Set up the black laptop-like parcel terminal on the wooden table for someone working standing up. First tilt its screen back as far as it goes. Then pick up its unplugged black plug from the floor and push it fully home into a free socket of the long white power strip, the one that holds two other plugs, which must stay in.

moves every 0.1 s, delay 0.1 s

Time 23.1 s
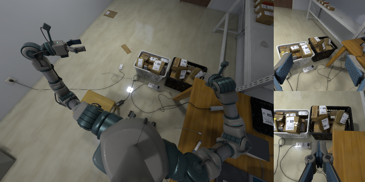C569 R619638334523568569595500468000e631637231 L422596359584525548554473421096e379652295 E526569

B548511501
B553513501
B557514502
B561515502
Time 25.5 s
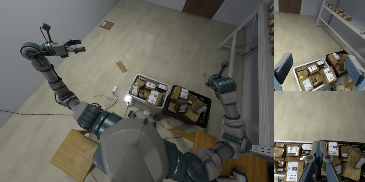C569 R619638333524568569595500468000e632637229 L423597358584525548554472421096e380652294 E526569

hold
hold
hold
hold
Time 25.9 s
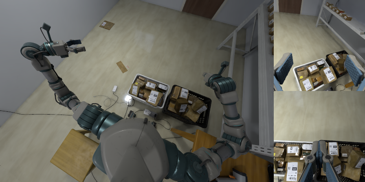C569 R619638334524568569595500468000e631637229 L423597359584525548554472421096e380652294 E526569

R501493498 L508505506498500499460
R501487497501500500500 L517513514496499498460
R501482497502500500500 L526522519494499499460
R501479497502500499500 L533529521493499500466
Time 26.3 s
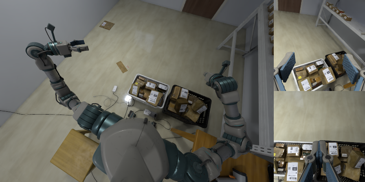C569 R619636333524568569595500468000e632636230 L426600362584526548554469422082e380653294 E526569

R501476497502499499500 L540536520493499502500
R501473496503499500500 L544541517493500504500
R502469496503499499500 L545545511493502506500
R502465495503499499500 L544548505494503509500
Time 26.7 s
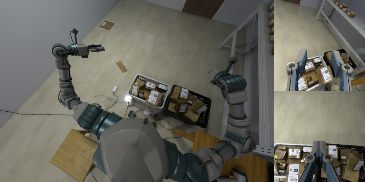C569 R619626333524565572595500469000e632632231 L443616372583534545556462426048e381654294 E526569

R501463495504500499500 L541551498496504513500
R501463495504500499500 L538554491497505515500
R501463495504499499500 L533556486498506517500
R502463495504499499500 L528558481498508519500
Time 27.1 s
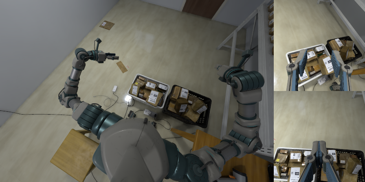C569 R619611331524561575595500470000e633626233 L461639372578551537558467425048e380652295 E526569

R502463495503499499500 L520560477499510521500
R501462496503499499500 L513561475499512522500e500491509
R501464495504500499500 L506562474498514522500e503495510
R501465495504500499500 L500561474498515521500e505500509
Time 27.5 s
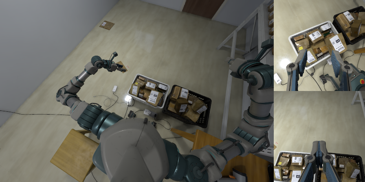C569 R620595330524557578596500471000e632619237 L470666363563573525554482418048e379647298 E526569

R501467496503499499500 L497561474497516518500e508508506
R501469496503499499500 L495561475496517516500e511514504
R501471496503500500500 L495561477495518513500e513519502
R501473496503500500500 L496561478494518509500e515523499
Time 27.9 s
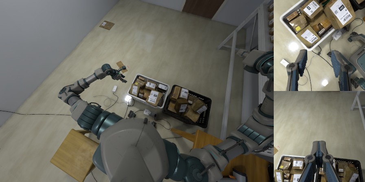C569 R620581329524553581596500472000e632612239 L470694352544589508535491407048e382650300 E526569

R501476496503499499500 L499562479494516505500
R501478496 L501562479494515502500
R501480497502500499500 L503561479494513499500
R500482497 L504561481495511497500
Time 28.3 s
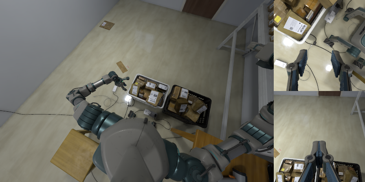C569 R621571328524550583596500473000e631607241 L469723343536593489511484402048e388660299 E526569

R500484497502500500500 L506561481497509496500
R500486497502500500500 L506561482499508496500
R501488498 L505562483500506495500e525528486
R501491498501500499500 L504562484502504495500e526528485
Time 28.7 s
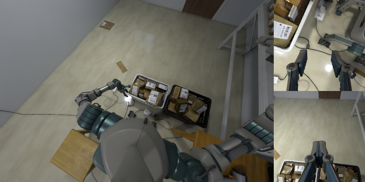C569 R621564327524548584596500473000e630603243 L472751335539589477495478403048e397672295 E526569

R500494498 L501560485505502497500e525524486
L497557488507501499500e525520487
L494552492508501500500e524517489
L491546495509500501500
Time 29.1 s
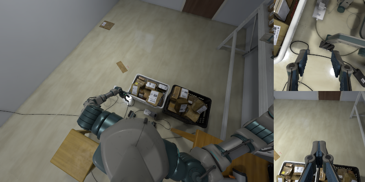C569 R621561327524547585596500473000e630602243 L472778328543588479489482402048e409682288 E526569

L489537498510500503500
L488530500509500504500
L488523502508500504500
L490516502506500503500
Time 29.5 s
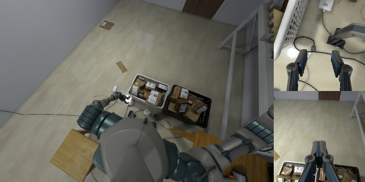C569 R621561327524547585596500473000e629602243 L468796326540591490488494401048e417687285 E526569

L495508501504500502500
hold
hold
L499498500
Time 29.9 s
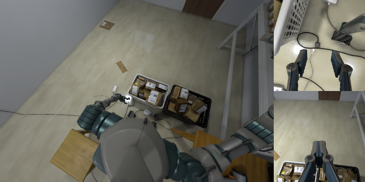C569 R621561327524547585596500473000e629602243 L465801327537593496488500401048e419688285 E526569

hold
hold
L500497500
R498498499
hold
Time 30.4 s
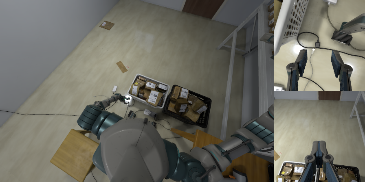C569 R621561327524547585596500473000e629602243 L465800327537593496488500401048e419688285 E526569

hold
hold
R500500499 L500499499
R500504499e501505500 L500503498e501504502
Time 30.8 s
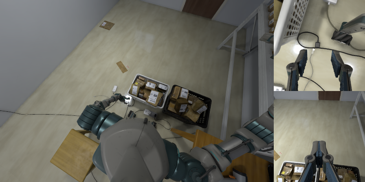C569 R621561327524547585596500473000e629602243 L465800327537593496488500401048e419688285 E526569

R500509500e502509500 L499508498e499508504
R500514501500500501500e502514501 L499513498e498512506
R499517501e503518502 L500517499499500500500e499516506
R499521500e503522502 L500521498e500520506
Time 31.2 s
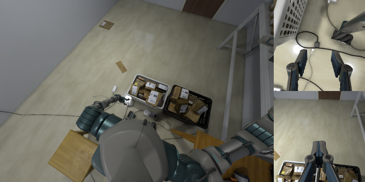C569 R620563325524547585596501472000e629601240 L463801324537593495488500401048e417687283 E526569

R500525499e504525501 L499524498e502521506
R500525499e504525501 L499524499e503521506
R500521499499500500500e503522503 L499521499e500520505
R500519500e503520505 L499519499e498520504
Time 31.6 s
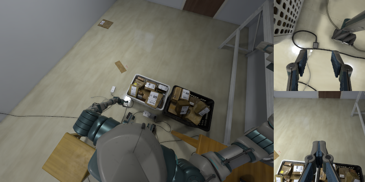C569 R617564319524548585596501472000e628601234 L460802316537593495488499401048e414686279 E526569

R499519500e503522505 L500518500e498520504
R499520500e503523505 L500519499e499520504
R499518499e503522505 L499519498e498519504
R500518499e504522504 L500519498e499520504
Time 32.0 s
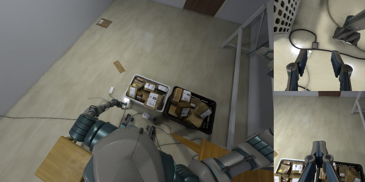C569 R613564312524548584596500472000e625601228 L456802308537593495488499401048e409685273 E526569

R500519499e504522505 L500518499500500500500e499520504
R499518499e503521505 L499517500e498519504
R499519499e504522505 L499518499e500519504
R500517499e503520505 L500517499e499518504
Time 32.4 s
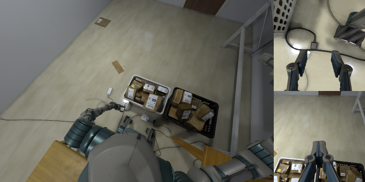C569 R609563303524548584596500472000e623600221 L452800300536593494488499401048e403683266 E526569

R500517499e503520505 L500518499e500519505
R499517500e503520506 L500518499e499519504
R499518500e504522506 L500518500e499520504
R499519499e504522506 L500518501500500500500e499520505
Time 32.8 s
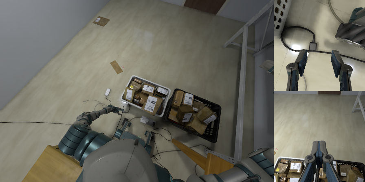C569 R605561295524548584596500472000e620598214 L447799290536593494488499401048e398681259 E526569

R499518498e504522506 L500518500e499520505
R499517498e504521507 L500517500e498519504
R499517499e504521507 L500517501e499519505
R499517499e504521506 L501517501e499519505
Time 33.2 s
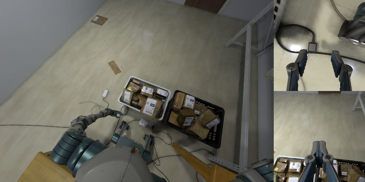C569 R600558284524548584596500472000e617596206 L442795281536593494488499401048e392677250 E526569

R499517498e504521506 L501518500e499519505
R499517497e504522506 L501518501e500520505
R499515497e504520507 L501516502501500499500e499519505
R499511497501500500500e503517507 L501513503e496517505
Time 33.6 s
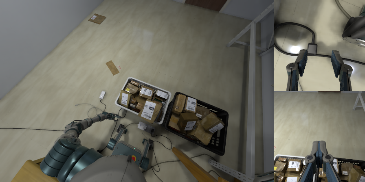C569 R595554273524548584596500472000e614592198 L438791270536593494488499401048e386673242 E526569

R498506497e502513507 L502508503e495513505
R498502497 L502503502e498507504
R498497497 L501499503501500499500e501502503
hold
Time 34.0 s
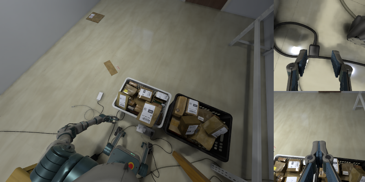C569 R591547265524547585596500472000e611588193 L435786265537593495488500401048e380669236 E526569

hold
hold
hold
L500509501500502501500
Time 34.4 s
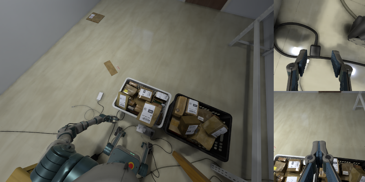C569 R591547266524547585596500472000e612588194 L435786266538593496488500401048e381670237 E526569

L500519503500504501500
L500525505500504500500
L499526506500503500500
R499499499501500499500 L499523504500502501500
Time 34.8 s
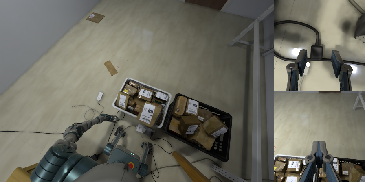C569 R591547266524548585596500472000e612588194 L435795267537593493483500401048e389674239 E526569

L499520501
L499515500501501501500
R500499499 L500510499
L500504500
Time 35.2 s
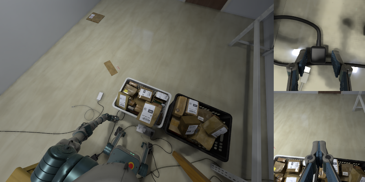C569 R591547266525547585596500472000e612588194 L435803268537593493481500402048e404679240 E526569

hold
hold
hold
L500496500
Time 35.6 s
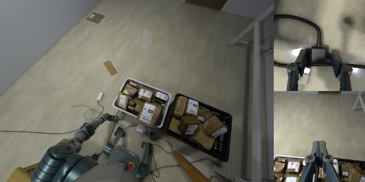C569 R591548266524547585596500472000e612588193 L435804268536593493481500402048e408680240 E526569

L501494501
hold
hold
hold
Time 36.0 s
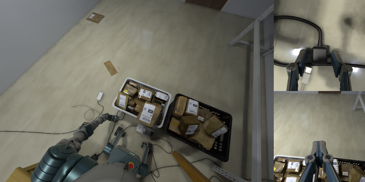C569 R591548266524547585596500472000e612588193 L435803268536593493481500402048e405680240 E526569

hold
L500498499
hold
L500498499
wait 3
L500498499500500500460
L500498499500500500460
L500498500500500500460
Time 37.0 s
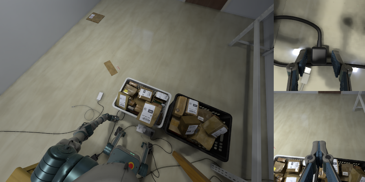C569 R591548266524547585596500472000e612588193 L435803268536593493481500402048e405680240 E526569

L500498500500500500462
hold
hold
R499497499 L500493500
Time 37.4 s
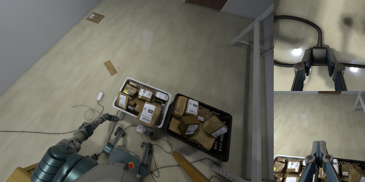C569 R591548266524547585596500472000e612588193 L435803268536593493481500402029e405680240 E526569

R499495499e501497496 L500483500500499499500
R499494499e501494494 L500475499500496497500
R499493498e501495495 L500469499501491494500
R499493499e500494497 L500469500502487492500
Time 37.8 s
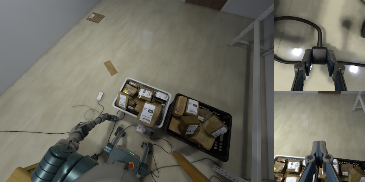C569 R591547266525547585596500472000e612586192 L435798268537593494484500401029e395677239 E526569

R499491499e500494497 L500474502502485491500
R499491499e500493496 L501479503502484491500
R500492499e500493495 L500482503503484491500
R500493499 L499484503503484491500
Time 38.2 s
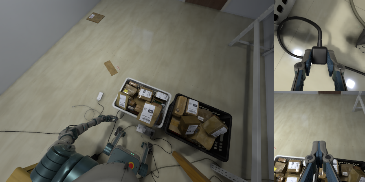C569 R591544266525547585596500472000e612583190 L436787269548588506506503400029e382671233 E526569

R499492499 L499486503503483491500
R499492499 L500487502503483491500
R500493499 L499488502503484492500
R500494499 L499488503502484492500
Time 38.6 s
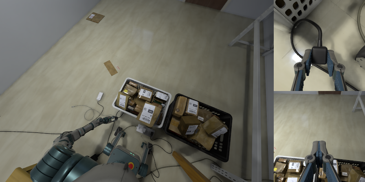C569 R591541265524547585596500472000e611580190 L435781269555580521531504405029e378671222 E526569

R499494499e499496498 L499488503502484492500
R499494499e501494495 L498489502503485492500
R500494498e501496494 L498490502503487493500
R500496499e500498498 L499492501502489495500
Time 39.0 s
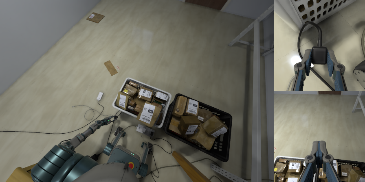C569 R591539266525547585596500472000e611578189 L435777271558573537552502415029e381673209 E526569

R499496499e500499500 L500493501502491496500
R499496499 L499495500501494497500
hold
hold
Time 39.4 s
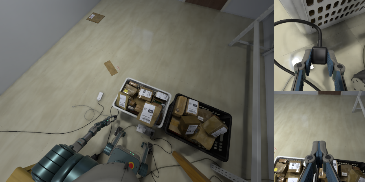C569 R591538266525547585596500472000e611577188 L434775271557569546563500423029e385674202 E526569

hold
hold
hold
L500499501501500500500
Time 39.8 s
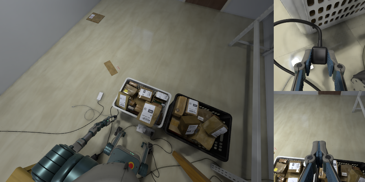C569 R591538266525547585596500472000e611577188 L434775271557568546563499423029e385674202 E526569

hold
hold
L500499500
hold
hold
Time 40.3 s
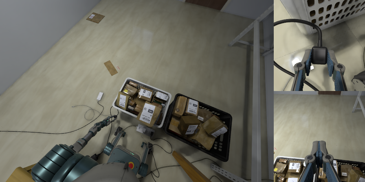C569 R591538266525547585596500472000e611577188 L435775272557568547563500423029e386674201 E526569

B499498494
B496494484
B493489473
B490484462
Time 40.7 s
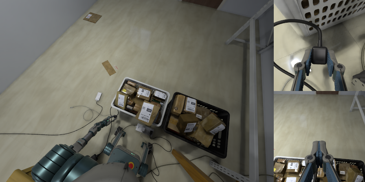C569 R592537266525547585596499472000e611576190 L435775271557568546563500423029e386674200 E526569

B488481452
R503500497500499501500 B486478443
R500499498 B484476435
B482474430
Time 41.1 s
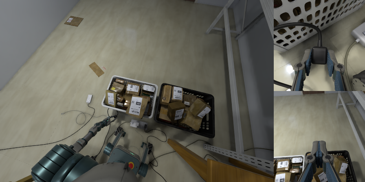C569 R592538266524547585596500473000e610577192 L435775271556568547564500423029e385674200 E526569

B481472426
B480471423
B480471423
B480472424
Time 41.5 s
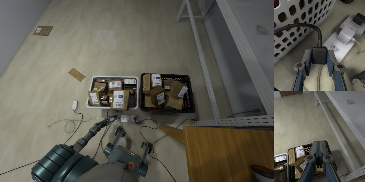C569 R591538266524547585596500473000e609577194 L435775271556568547564500423029e384674200 E526569

B481473427
B483475431
B484477438
B486479446
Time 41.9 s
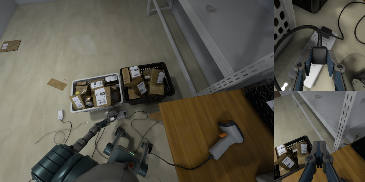C569 R591538266523547585596501473000e609577193 L434775272556568547564500423029e384674201 E526569

L499499500500501499500 B489482454
B492486464
B494491476
B497496487
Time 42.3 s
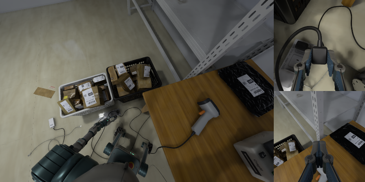C569 R591538266523547585596501473000e609577191 L433775272557568546563500423029e384674202 E526569

hold
hold
hold
hold
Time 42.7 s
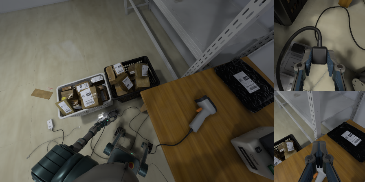C569 R591538266524547585596500473000e611576189 L434775272557568546563499423029e386674202 E526569

L501498500
hold
hold
hold
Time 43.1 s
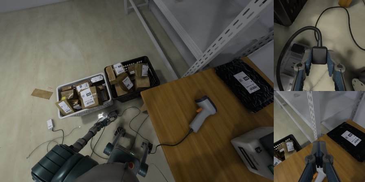C569 R591538266524547585596500473000e611577188 L434775272557568546563499422029e386674202 E526569

L497499500498494500500
L495499501496488501500
L494499501495486501500
L494500502495485501500
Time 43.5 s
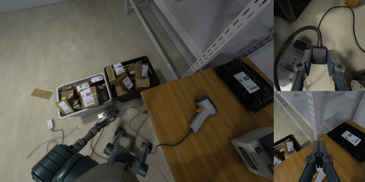C569 R591538266524547585596500473000e611577188 L433775272551571549572497431029e385673201 E526569

L493501502495484501500
L493500501494484501500
L493500501494484501500
L493500501494485501500
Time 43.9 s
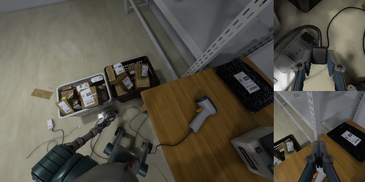C569 R591538266524547585596500473000e611577188 L430776273536576554587494451029e379671206 E526569

L492501501494485501500
L492500501494484502500
L492500501494484502500
L493500501494484501500
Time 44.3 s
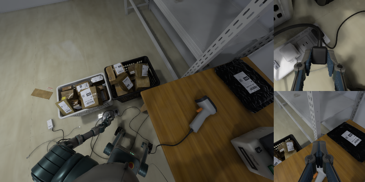C569 R591538266524547585596500473000e611577188 L426777273521582554596493474029e376669212 E526569

L493500502494484501500
L492501501494484502500
L493501501495484502500
L493500501495484502500
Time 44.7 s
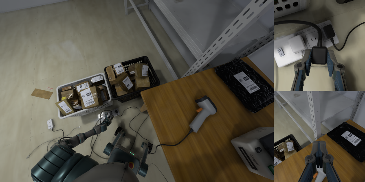C569 R591538266524547585596500473000e611577188 L423778274506587549600493499029e377670215 E526569

L493499501494484501500
L493500501494485501500
L493500500494485502500
L494500500495486502500
